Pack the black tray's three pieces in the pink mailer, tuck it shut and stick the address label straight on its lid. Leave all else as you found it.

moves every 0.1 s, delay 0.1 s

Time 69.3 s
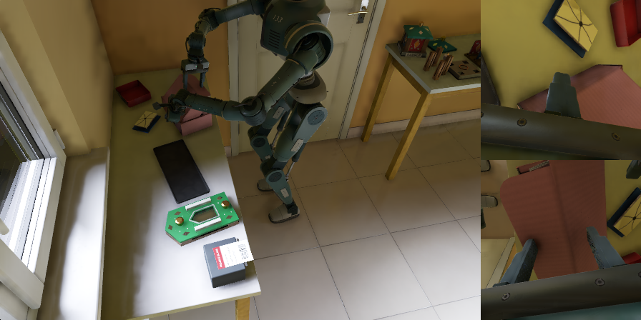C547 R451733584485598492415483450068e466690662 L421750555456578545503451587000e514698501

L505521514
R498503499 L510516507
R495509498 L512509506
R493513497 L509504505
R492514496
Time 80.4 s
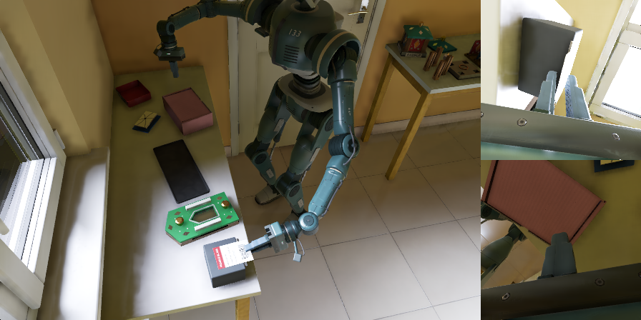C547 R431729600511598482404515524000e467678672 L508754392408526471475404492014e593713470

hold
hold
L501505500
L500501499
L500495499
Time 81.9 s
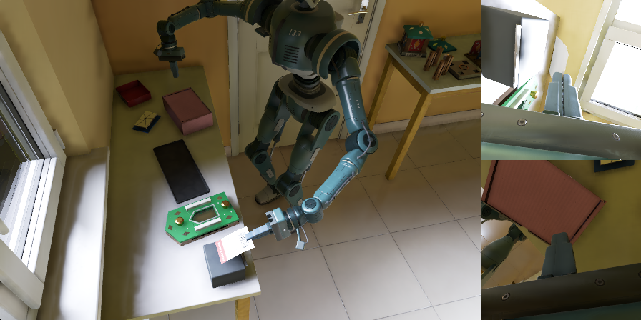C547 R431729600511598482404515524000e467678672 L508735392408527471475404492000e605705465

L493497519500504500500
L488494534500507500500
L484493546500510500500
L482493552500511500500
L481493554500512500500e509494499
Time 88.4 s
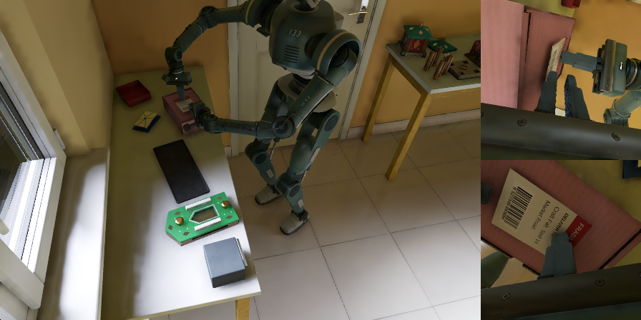C547 R436755591510598481404514524000e466688666 L447747568451526583487404523012e545720502

R505487491 L515476475
R510491482 L514475476e514491471
R511499480 L510481482e509492478
R509507484 L506488490
R505512492 L503494496
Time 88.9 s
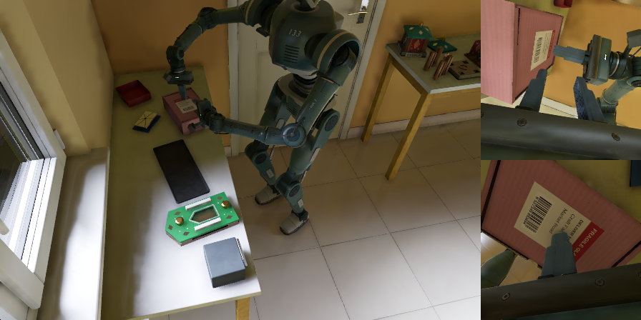C547 R440751585510598482404514524000e465689664 L455736556451526583487404523042e553717488

R501512498
R500508500
R500502500
R500495500
R501489498
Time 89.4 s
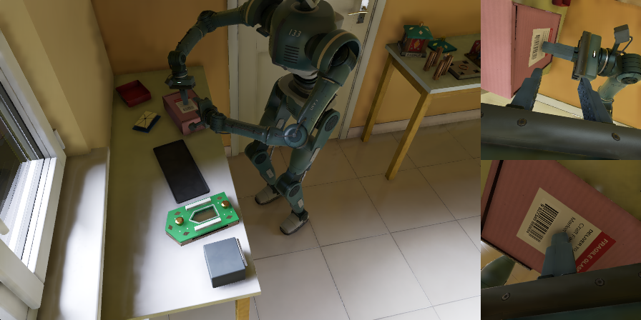C547 R441755583510598482404514524000e465692662 L456734555451526583487404523050e554716486

R506487490
R511491482
R512500480
R509507484
R505511491
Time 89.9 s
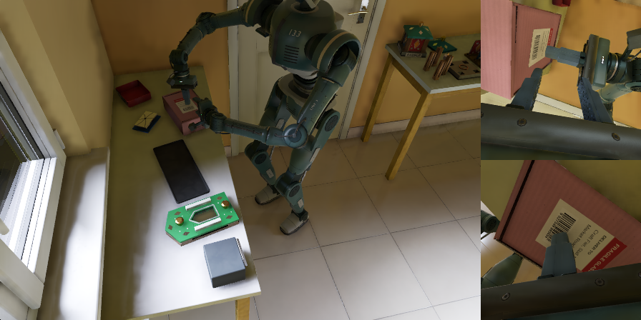C547 R445751577510598482404514524000e463693658 L455734555451526583487404523050e554716486

R502512497
R500508499
R500503500
hold
hold
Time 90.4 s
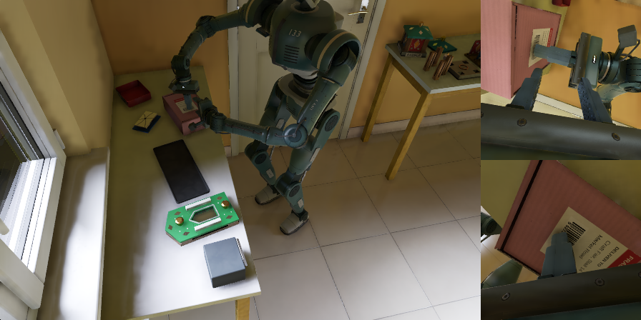C547 R446755574510598482404514524000e463695656 L456734555451526583487404523050e554716486

R500493500
R499484502500500499540
R494476510500500500540e498484509
R489471520500500500540
R483470531500500500540
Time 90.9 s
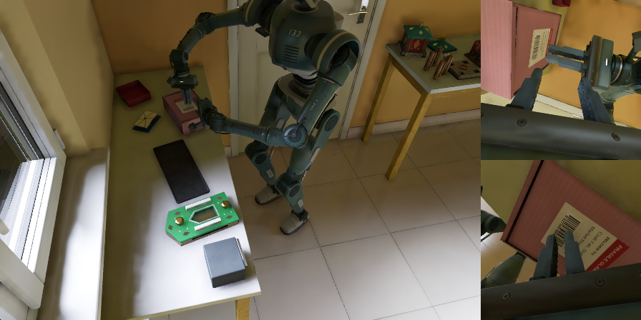C547 R444747577510598482404514524015e463692658 L455734555451526583487404523050e554716486

R479471538500500500540
R477472540
R478474538
R483480530
R489488519
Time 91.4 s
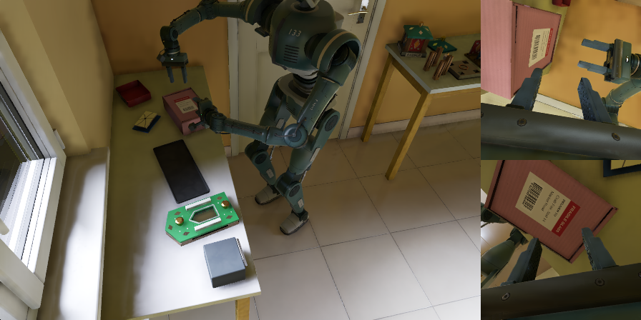C547 R433732597510598482404514524060e467680670 L455734555451526583487404523050e554716487

R494494509
hold
hold
hold
hold
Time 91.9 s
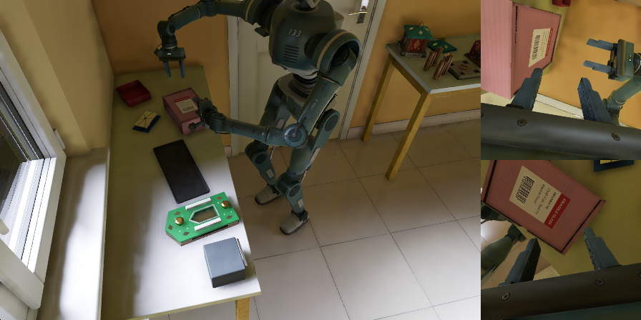C547 R431730600510598482404514524060e468677673 L455734555451526583487404523050e554716487

hold
hold
hold
hold
hold
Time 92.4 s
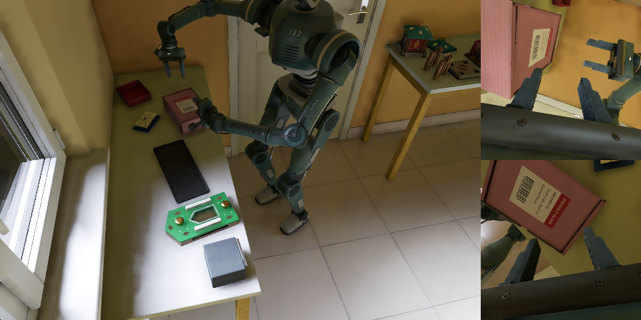C547 R431730600510598482404514524060e468677673 L455734555451526583487404523050e554716487

done
